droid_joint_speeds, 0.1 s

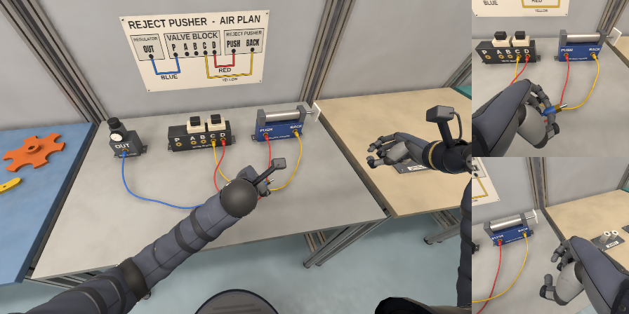R joints -3 39 34 131 54 -92 55, 438 -382 237, 28 52 -81, 82 -57 -9, 14, tips 17 27 106, 17 68 108, 6 43 74, -10 40 66, -21 39 60. L joints 25 2 -57 115 -4 -92 92, 436 -117 124, 9 -56 -82, -94 -31 11, 3, tips 19 -34 106, 19 -59 107, 7 -45 62, -10 -43 55, -22 -42 51. Torso joints 781. Base. Head -5 49. Camera 127 -7 629, 65 -5 -76, -8 -100 0

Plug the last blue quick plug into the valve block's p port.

[0.00, 0.00, 0.00, 0.00, 0.00, 0.00, 0.00, 0.85, 0.000, 0.000, 0.000, 0.000, 0.000, 0.000, 0.000, 0.000, 0.000, 0.000, 0.000, 0.000, 0.000, 0.000, 0.000, 0.05, 0.03, 0.59, 0.16, 0.16, -0.43, 0.13, 1.00, 0.002, -0.020, -0.011, 0.008, 0.010, -0.020, 0.000, 0.000, 0.000, 0.000, 0.000, 0.000, 0.000, 0.000, 0.000, 0.000, 0.000, 0.000, 0.00, 0.00, 0.00]
